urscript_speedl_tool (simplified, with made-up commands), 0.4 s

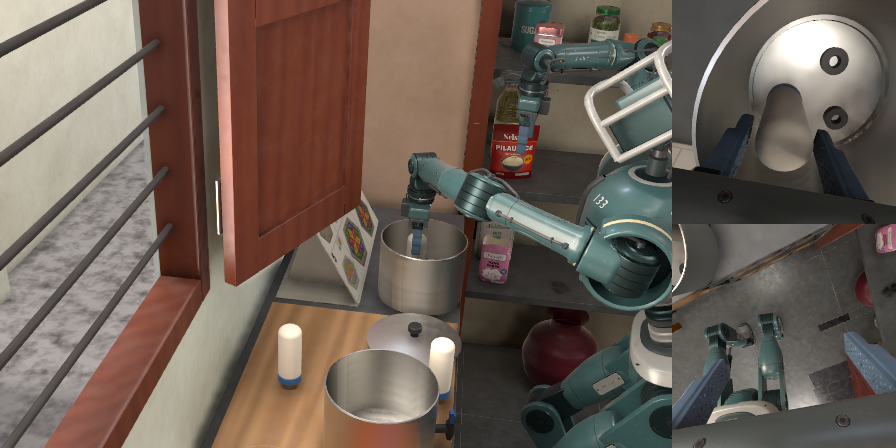R 487 737 1857, 0 100 0, 35 0 94, 110. L 230 970 1746, 0 100 0, -15 0 -99, 57. Base. Camera 1092, 1 47 88, 100 -3 0

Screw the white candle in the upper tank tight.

right: speedl(in_tool([0.000, 0.000, 0.000, 0.00, 0.00, 0.00]), a=5)
right: rq_move(0)
left: speedl(in_tool([0.000, 0.000, 0.000, 0.00, 0.02, -1.98]), a=5)
left: rq_move(120)
set_base([0.000, 0.000, 0.000])
